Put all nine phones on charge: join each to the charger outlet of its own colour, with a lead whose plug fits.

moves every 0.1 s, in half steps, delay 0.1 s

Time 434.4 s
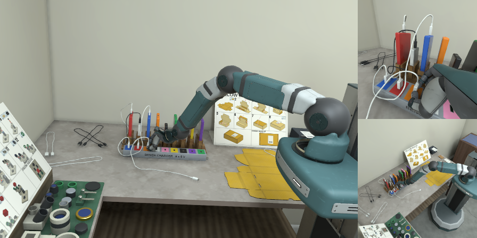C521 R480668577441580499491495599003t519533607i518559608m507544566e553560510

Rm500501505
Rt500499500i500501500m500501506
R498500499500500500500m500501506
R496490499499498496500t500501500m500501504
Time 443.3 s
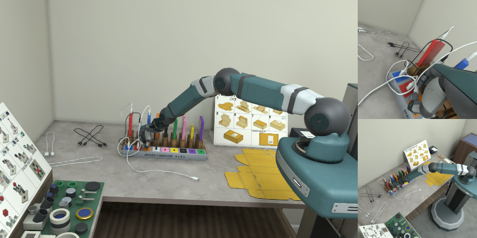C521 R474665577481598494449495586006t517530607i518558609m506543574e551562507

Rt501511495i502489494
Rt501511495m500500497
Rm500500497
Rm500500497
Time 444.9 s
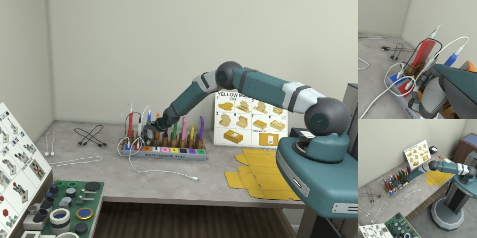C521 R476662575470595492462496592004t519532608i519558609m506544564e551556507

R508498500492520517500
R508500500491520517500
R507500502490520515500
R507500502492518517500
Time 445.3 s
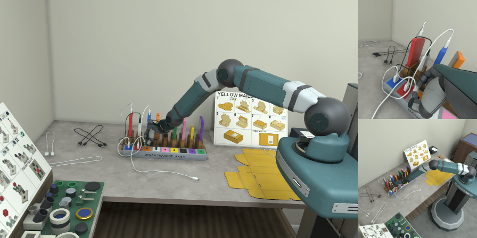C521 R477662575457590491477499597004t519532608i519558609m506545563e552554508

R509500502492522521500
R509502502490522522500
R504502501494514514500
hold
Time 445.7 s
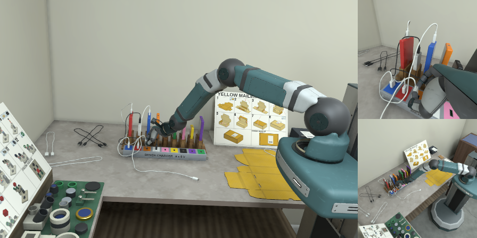C521 R478662576443582493492503600004t519532608i519558609m506545563e553554508

hold
R500498500500500500500
R501500502
R499502504498502501500
R500506506
R499510504498502501500
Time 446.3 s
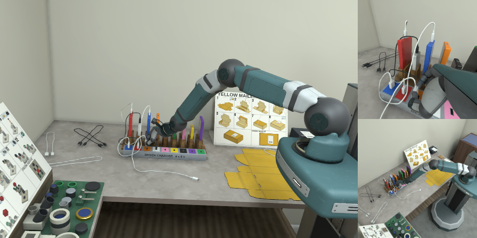C521 R478662576442581493493503600004t519532608i519558609m506545563e553554508

R501512502
R500512500
R500510500
R500506500
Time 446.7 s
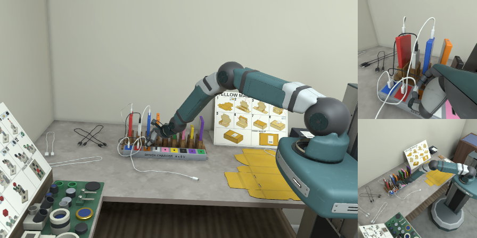C521 R478665577441581493494504600004t519532608i519558609m506545563e553557509

hold
hold
R502506499
R504504499
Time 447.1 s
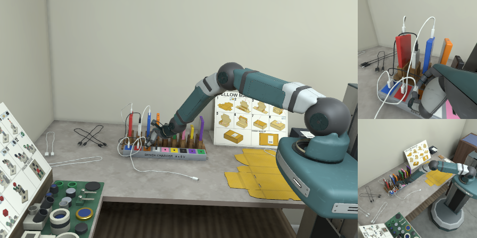C521 R478665577441581493494504600004t519532608i519558609m506545563e553557509

R506504500
R506506500
R506504498t502529478i507472477
R504504499
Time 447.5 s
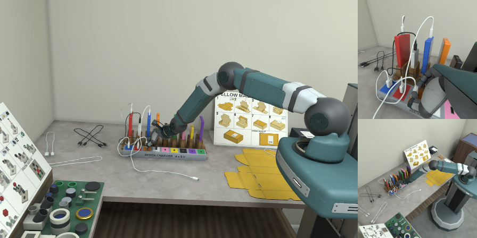C521 R479665577441581493494504600004t520532608i519558609m506545563e553557509

R502504501499500498500
R501504504499498496500
R501504504501496496500
R499504504503496495500
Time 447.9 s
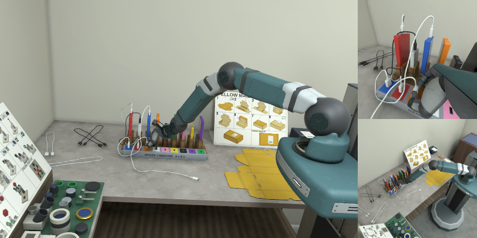C521 R479665577443582493494504600004t520532608i518558609m506545563e553557509

R499504504503496495500
R501506504503496497500
R501504502
hold
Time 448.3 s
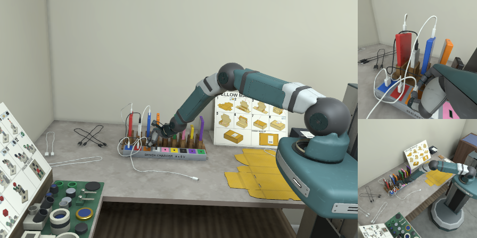C521 R479665578445583493491502600004t520532608i518558609m506545563e553558509

hold
hold
hold
hold
R502504499504496499500
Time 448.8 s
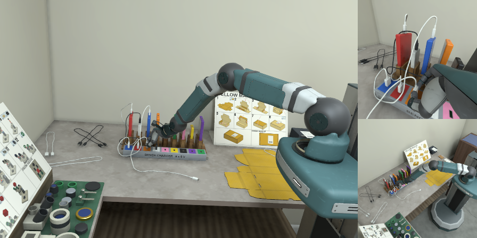C521 R479665578445583493491502600004t520532608i518558609m506545563e553558509

R501504498509492495500t501530477i507471476
R501504496510490493500
R499506496508490493500
R501508496504498501500
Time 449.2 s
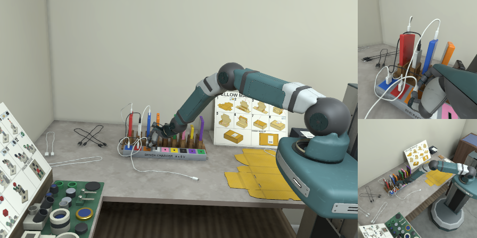C521 R480665578448585495485497599004t520532608i518558610m506545563e553557509

R503508497500504506500
R501510498499502502500
R499512496501496496500
R499514496
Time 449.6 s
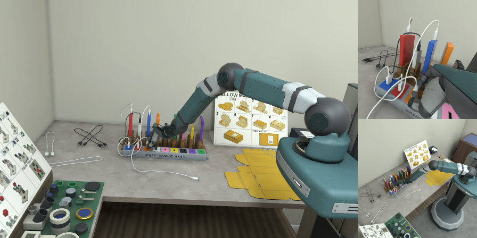C521 R480666578447585496485495599004t520532608i518558610m506545563e553558509

R501516496499500498500
R501518496
R501522496
R501522496
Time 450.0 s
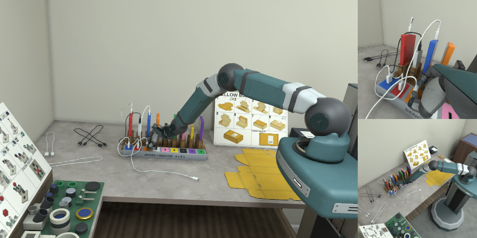C521 R480666577447585496485495599004t520532608i518558609m506545563e553558509

R501524496
hold
hold
hold
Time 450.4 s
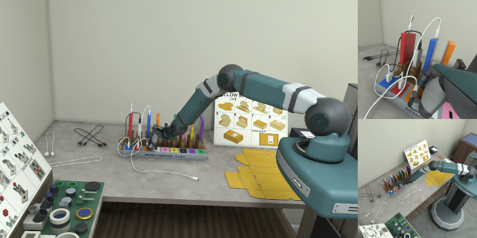C521 R480667577447585496485495599004t520533608i518558610m506545563e553559509

hold
R499504498
R500498500500500500500t502529479i507472477
Rt501522485i505479484m500499503
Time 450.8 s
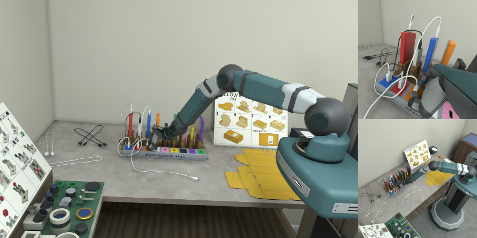C521 R480667577448585496484495599004t520533608i518558610m506545563e553559509

R500498500t499507494i501496494m500498507
Rt497495498i499509498m500499507
Rt497492499i499511498m500498508
Rt497490500i499512499m500500505
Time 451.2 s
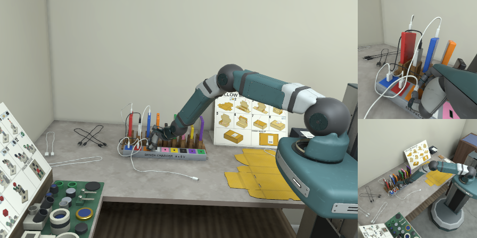C521 R480667577447585496484495599006t518531606i518561607m506544569e553559509

Rt499495500i499511500m500499504
Rt500499500m500501502
R499494502i499509501
R511464503498502501500
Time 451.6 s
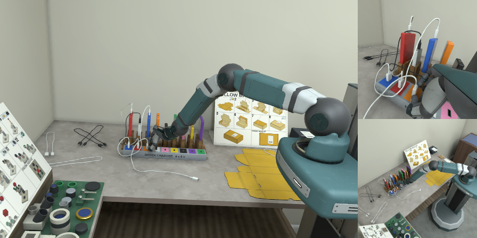C521 R481667577447585497485494599015t517524606i518567606m506543574e553558509

R522432498498504499500i499507502
R527416478
R525416457500498500500i500498501
R520420448500496500500i500496500
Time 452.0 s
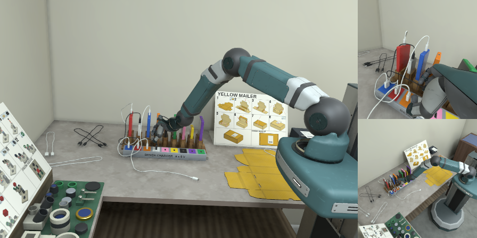C521 R486653575447585497486495599019t517525607i517575608m506544574e556545508

R515430445i500494500
R508456462
R502484485499498498500
hold
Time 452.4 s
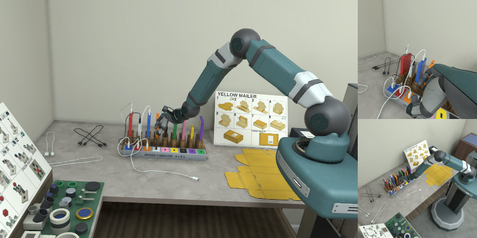C521 R489641566447585496484495599016t517525607i517569608m506544574e559528503

R498502499
hold
hold
hold
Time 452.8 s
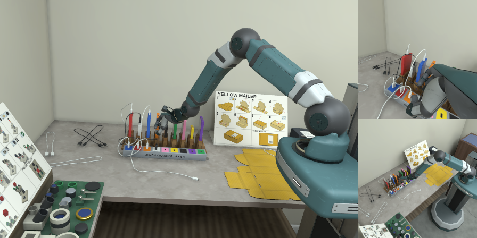C521 R488641565448585496483495598016t517525607i517569608m506544574e558528502

hold
hold
R529508477
R557518454504500501500
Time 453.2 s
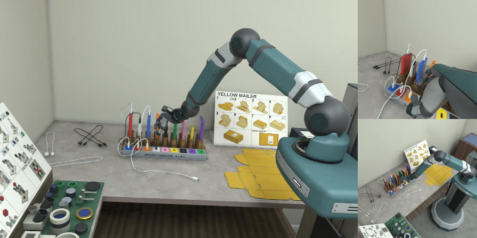C521 R489641565448585496483495598016t517525607i517569608m506544574e558528502

R570520446
R568520447504500501500
R565522445504500499500
R565522445504500499500
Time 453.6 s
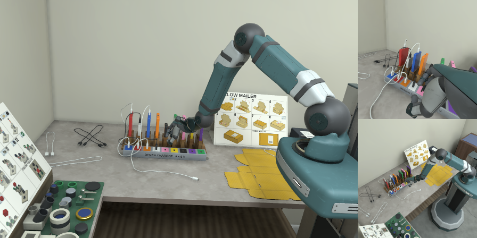C521 R504646553447585499484491598016t517525607i517569608m506544574e561524502

R565522445
R559520447502500499500
R536512466502500499500
hold
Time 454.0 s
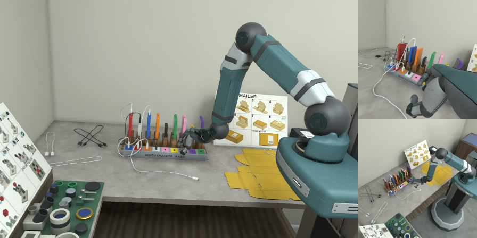C521 R517650542448585501484489598016t517525607i517569608m506544574e562523502

hold
R498502501
B499500500
B490500500
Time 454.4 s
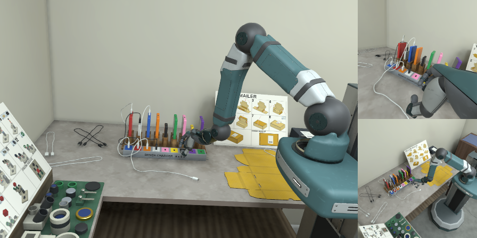C521 R518650542448585501484489598016t517525607i517569608m506544574e562523503

B475500500
B463500500
B459500500
B465500500
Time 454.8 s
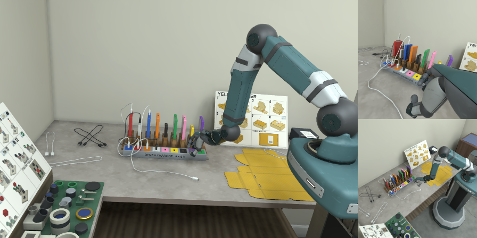C521 R530650542448585501484489598016t517525607i517569608m506544574e572523503

B480500500
hold
hold
hold
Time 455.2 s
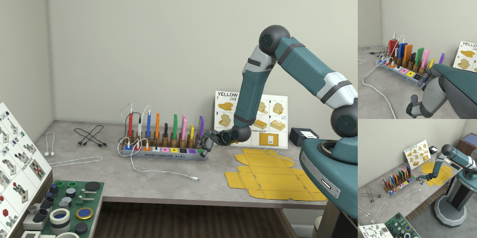C521 R537650543448585501484489598016t517525607i517569608m506544574e581523504

hold
hold
hold
hold
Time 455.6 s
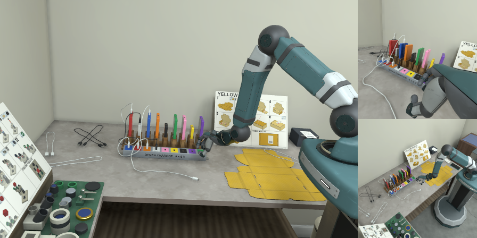C521 R537650543448585501484489598016t517525607i517569608m506544574e581523504

hold
R500502500501502502500
R500516500497508509500
R502530499492514517500
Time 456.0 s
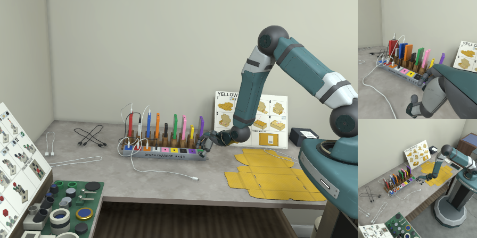C521 R536651543446584501485489598016t517525607i517569608m506544574e581524504

R504536501493516519500
R504538501494516521500
R504538501492516521500
R502536501492514521500
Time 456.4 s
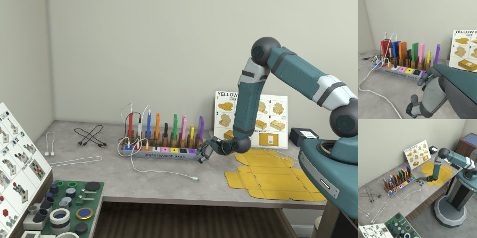C521 R537659543435576503498494600016t517525607i517569608m506544574e578533508

R502522501496508514500
hold
R502500499500500500500
R500498500
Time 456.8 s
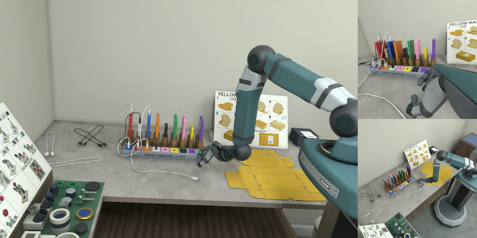C521 R537662543429570505504496600016t517525607i517569608m506544574e577540510

R499504496499498498500
R496528474502490491500
R492550452501482483500
R492552450501482483500
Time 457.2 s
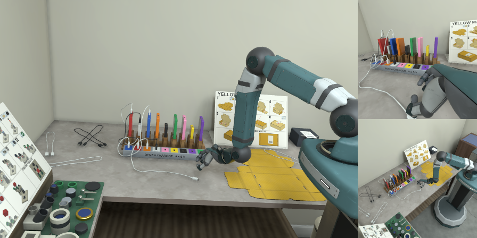C521 R536666539432574502499496600016t517525607i517569608m506544574e576542509

R496544459500486487500
R499536475500492492500
R499528490501496496500
R499520496
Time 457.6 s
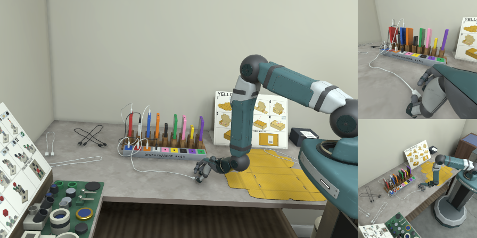C521 R536676532439579497489496599016t517525607i517569608m506544574e571549508

R499514498
hold
hold
Rt501503500i501495500
hold
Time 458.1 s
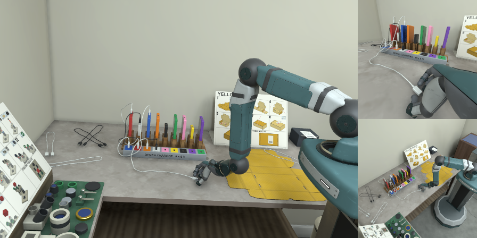C521 R536678531439579496489496599016t517525607i517569608m506544574e571552508

Ri501495500
Rt500503500i500495500
Rt500503500i500495500
Rt500503500i501495500
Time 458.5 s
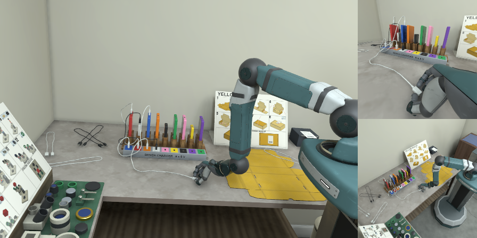C521 R536678531439579496489496599010t518528607i518563608m506544574e571552508

Rt500503500i501495500
Rt500503500i501495500
Rt500504500i500497500
Rt500500499i500499499
